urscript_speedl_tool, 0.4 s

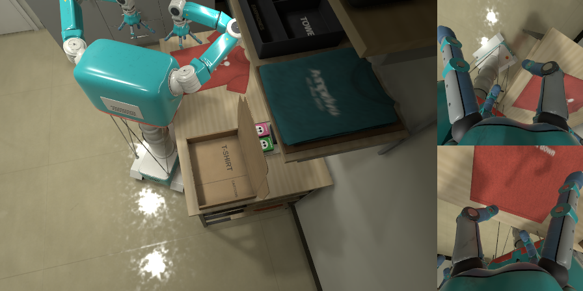R -185 1039 1043, 0 100 -1, -12 -1 -99, 55, tips 0 -34 123, 94 0 110, 0 34 123, -94 0 110. L -440 1038 1119, 0 100 0, 11 0 99, 55, tips 0 34 123, 94 0 110, 0 -34 123, -94 0 110. Base. Camera 1226, 0 92 39, 100 0 0

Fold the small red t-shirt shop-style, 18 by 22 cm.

speedl(in_tool([0.000, 0.002, -0.002, 0.00, 0.00, 0.00]), a=5) # right
rq_move(144) # right
set_thumb([0.000, 0.000, 0.000]) # right
set_index([0.000, 0.000, 0.000]) # right
set_middle([0.000, 0.000, 0.000]) # right
set_ring([0.000, 0.000, 0.000]) # right
speedl(in_tool([0.000, -0.001, -0.001, 0.00, 0.00, 0.00]), a=5) # left
rq_move(143) # left
set_thumb([0.000, 0.000, 0.000]) # left
set_index([0.000, 0.000, 0.000]) # left
set_middle([0.000, 0.000, 0.000]) # left
set_ring([0.000, 0.000, 0.000]) # left
set_base([0.006, 0.006, -0.104])
